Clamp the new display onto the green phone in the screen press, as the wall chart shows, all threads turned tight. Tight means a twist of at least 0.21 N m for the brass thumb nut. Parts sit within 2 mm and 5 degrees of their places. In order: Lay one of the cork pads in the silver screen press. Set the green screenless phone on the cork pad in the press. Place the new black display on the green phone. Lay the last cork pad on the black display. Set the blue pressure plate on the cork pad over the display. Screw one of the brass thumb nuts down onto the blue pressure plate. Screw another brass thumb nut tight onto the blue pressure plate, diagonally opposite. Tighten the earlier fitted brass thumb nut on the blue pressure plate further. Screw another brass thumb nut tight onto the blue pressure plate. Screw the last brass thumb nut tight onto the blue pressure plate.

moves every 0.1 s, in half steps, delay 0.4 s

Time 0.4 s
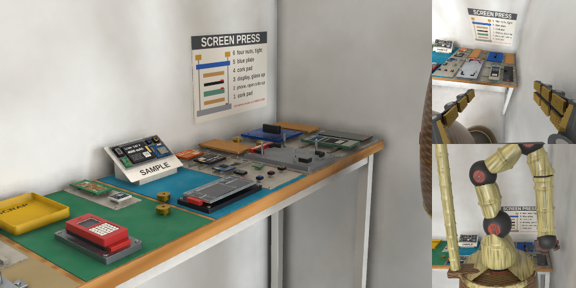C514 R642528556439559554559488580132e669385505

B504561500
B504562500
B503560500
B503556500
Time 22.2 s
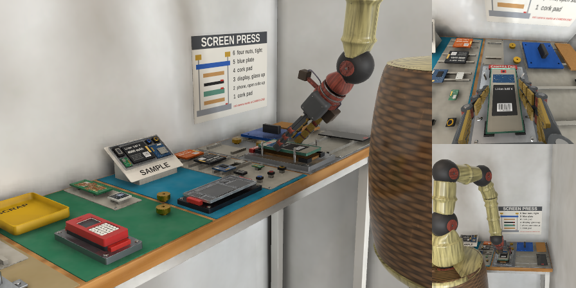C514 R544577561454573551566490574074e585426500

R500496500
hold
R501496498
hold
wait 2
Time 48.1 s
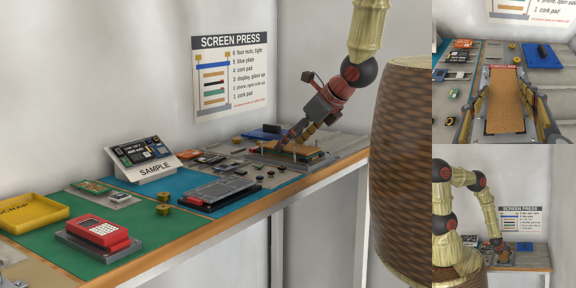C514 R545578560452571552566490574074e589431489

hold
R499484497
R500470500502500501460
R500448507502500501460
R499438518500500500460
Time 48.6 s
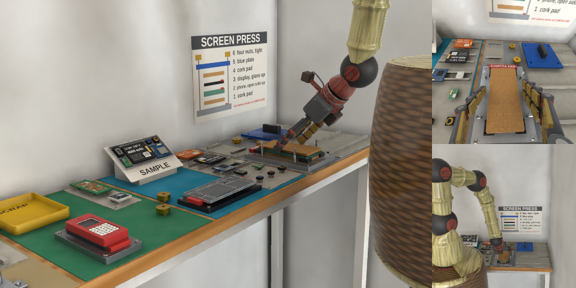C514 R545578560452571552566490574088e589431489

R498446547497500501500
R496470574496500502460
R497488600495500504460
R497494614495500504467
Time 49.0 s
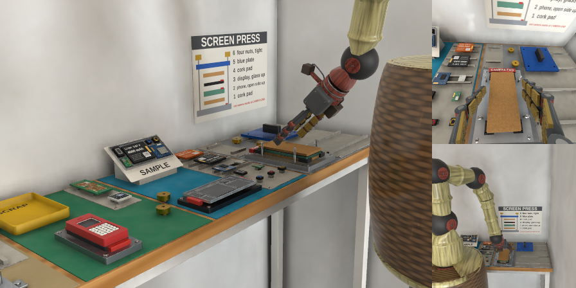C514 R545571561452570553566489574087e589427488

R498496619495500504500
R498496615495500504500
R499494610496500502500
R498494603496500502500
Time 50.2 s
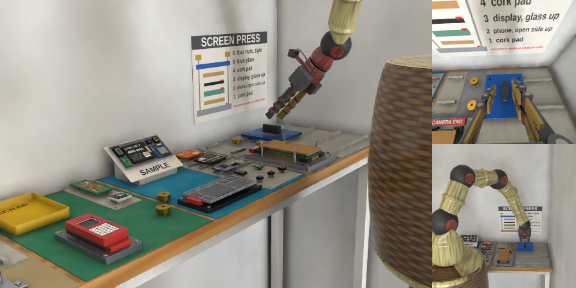C514 R543569614448572546566500575038e590432521

hold
hold
hold
hold
hold
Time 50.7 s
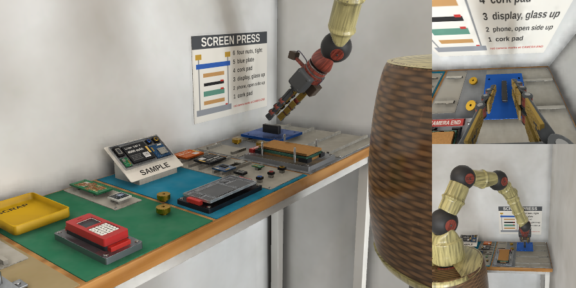C514 R543569614448571547566500575038e590434522

hold
R498504499
R495514501
R493528505
R492532507
R493528505499500502500
R495516501
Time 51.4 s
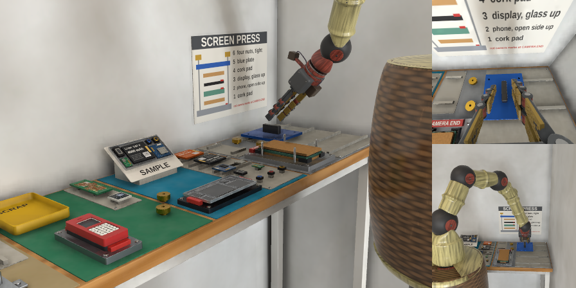C514 R542570614448571547566500575038e590435522

R498504499500500500500
hold
hold
R500496496500500500462
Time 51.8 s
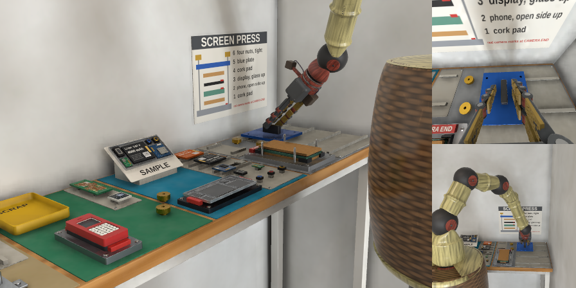C514 R541577616447571546566501575038e589441524

hold
hold
hold
hold
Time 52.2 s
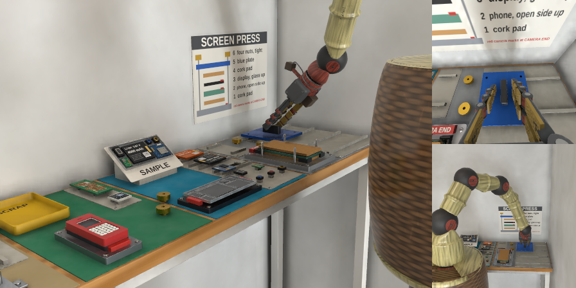C514 R541577616447572546566500575038e588442525

hold
hold
hold
hold
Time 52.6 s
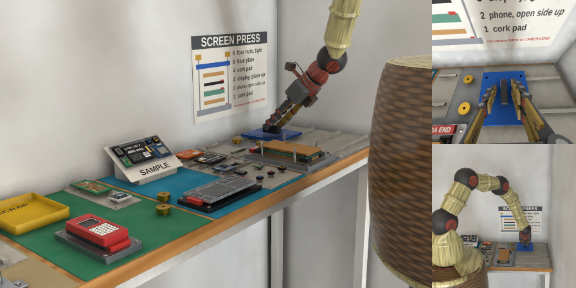C514 R541578616447572546566501575034e588442525

hold
hold
hold
hold
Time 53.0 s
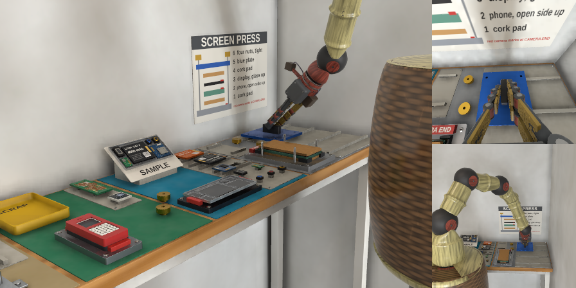C514 R541577616447572546566501575016e588442525

hold
R499484497
R500470496
R501448487
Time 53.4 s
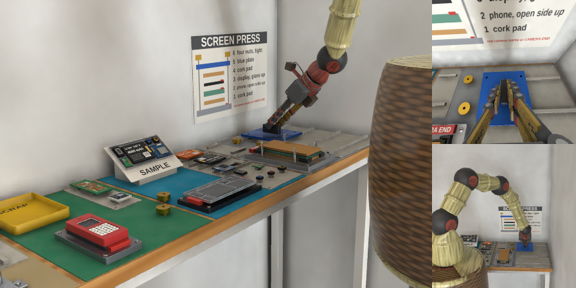C514 R541577616447572546566500575015e588442525

R505440468
R507448437
R508470410
R509486392
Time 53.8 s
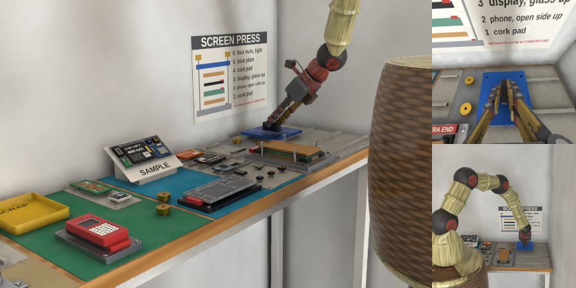C514 R541575616448572546566500575015e588440524

R509492385
R511494381
R511494381
R511494386
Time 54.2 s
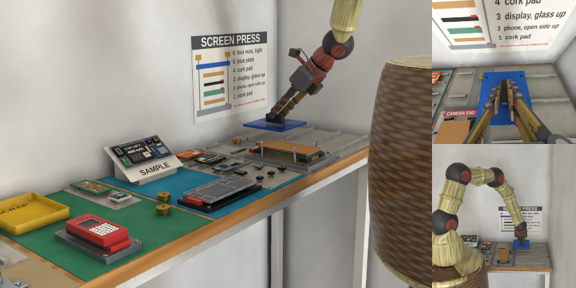C514 R542567603448572546566500575015e589429516

R509494392
R508496410
R506496430
R505496452
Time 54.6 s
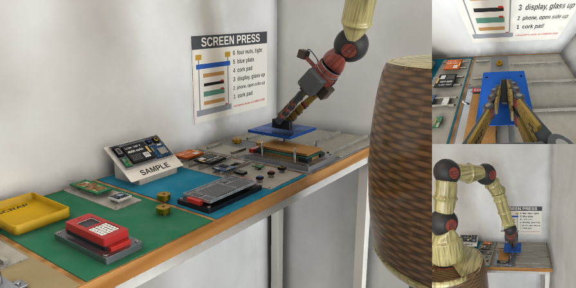C514 R544566579448572547566500575015e591424503

R502494469
R500494484
hold
hold
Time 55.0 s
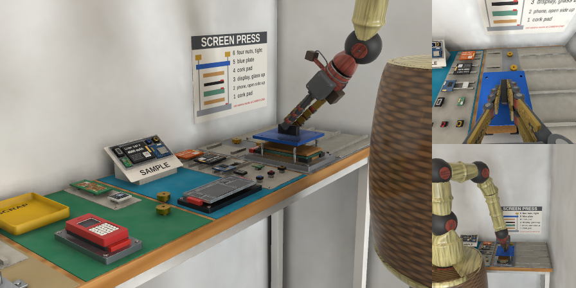C514 R546566562448572546566500575015e592420493

hold
hold
hold
hold
R502496497
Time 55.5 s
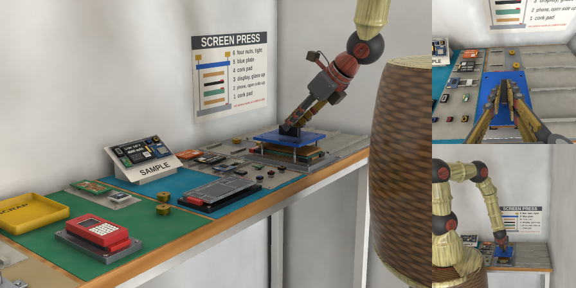C514 R546566560448572546566500575015e592419491

R502500497
R501502498
R501504498
R501504498
R502506497
R500506496
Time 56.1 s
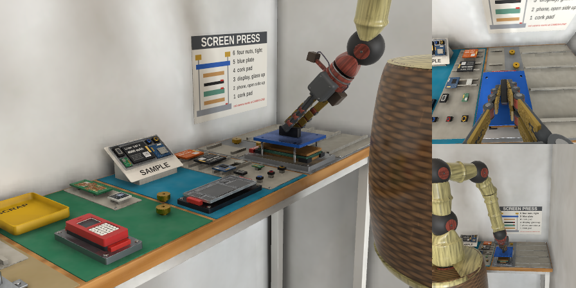C514 R546567560448572546566500575015e592420491

R500508496
R500506496
R502506497
R502506497
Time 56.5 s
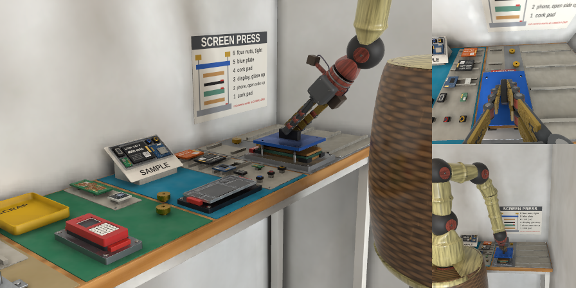C514 R546569560448572546566500575015e591421492

hold
hold
R500498496
hold
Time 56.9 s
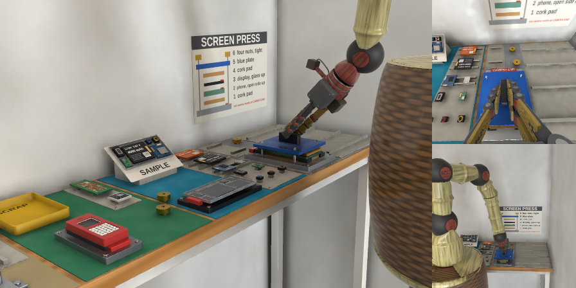C514 R546572560448572546566500575015e591423493

R501494498
hold
hold
hold
R499496497500500500523
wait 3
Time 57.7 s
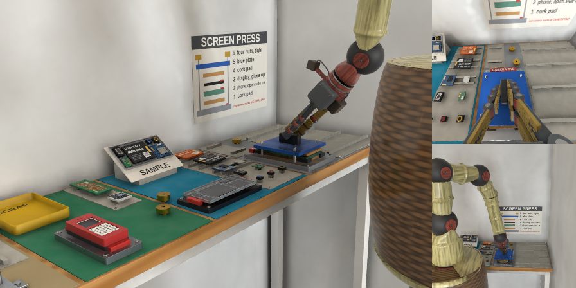C514 R546572560448572546566500575015e591424493

hold
hold
R502498497
hold
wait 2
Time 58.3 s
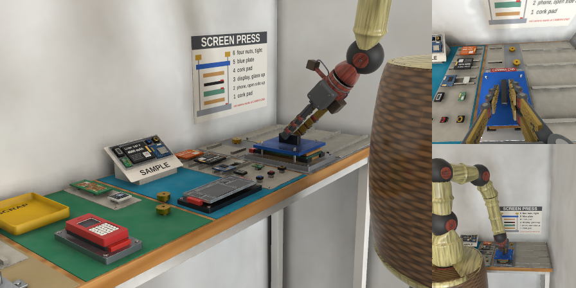C514 R546572560448572546566500575028e591424493

R500488496
R499476497500498500505
R494462503498486496500
R491456511495472493500
R489464519493454489500
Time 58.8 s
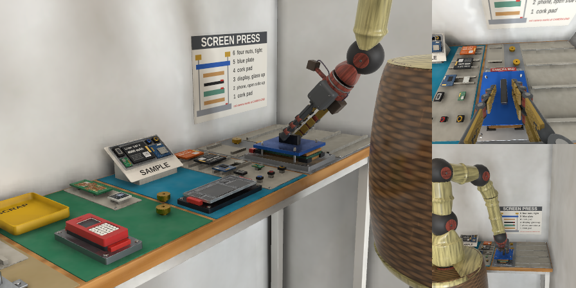C514 R546572560448572546566500575038e591424493

R487476523492440486500
R486486529492432482500
R486492529493428480500
R484496528496426479500
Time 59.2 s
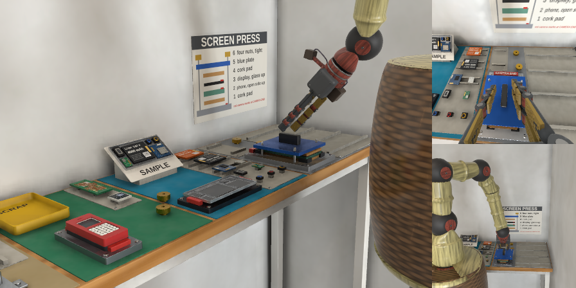C514 R545565561445574538556500583039e592418495

R483498529500418477500
R483498534505410475500
R482498538509406473500
R482498538513404473500
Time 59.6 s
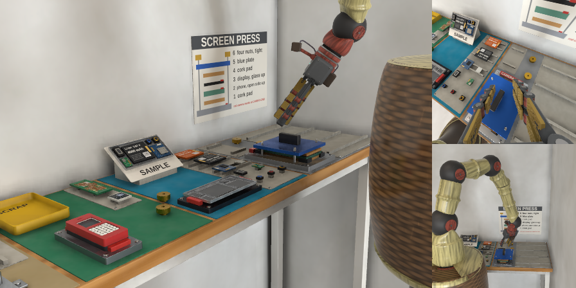C514 R542563567444583507512500599043e591414511

R481496540518402476500
R481496540523400481500
R480496542525400485500
R480496542528402488500
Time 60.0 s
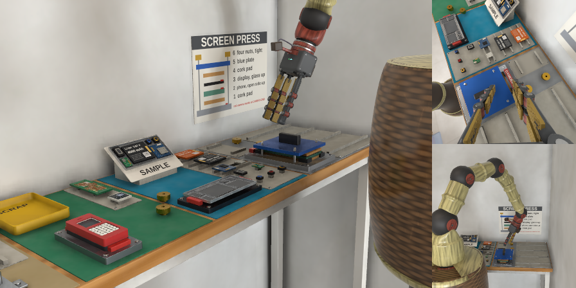C514 R538563575465592480451500587043e582418522

R480498539527410493500
R482504536527418497500
R484514528522432501500
R487524523517446503500
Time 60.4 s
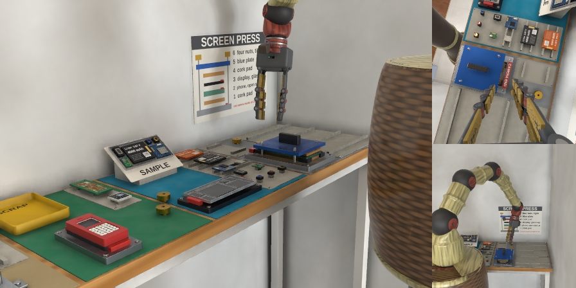C514 R534564584492598481406500535043e570424525

R493536512511464502500
R497546505508480502500
R497540501
R499528497
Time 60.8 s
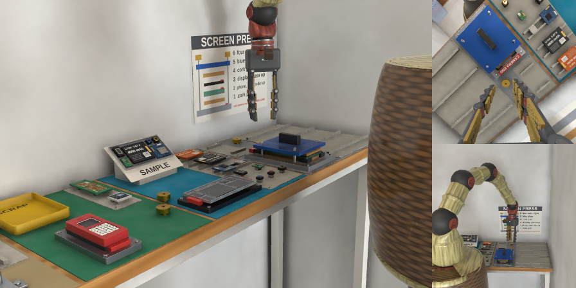C514 R530566591500600496402500482043e564425523

R499508497
hold
R502496497
hold
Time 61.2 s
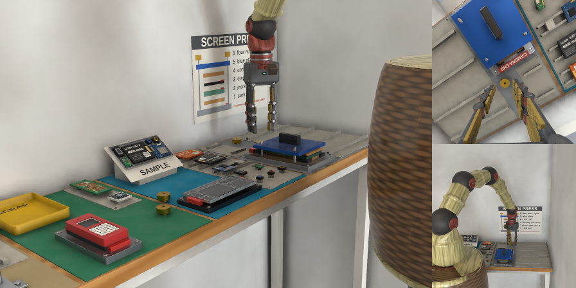C514 R529575593500600500405500469043e563431524

hold
R499496497
hold
hold
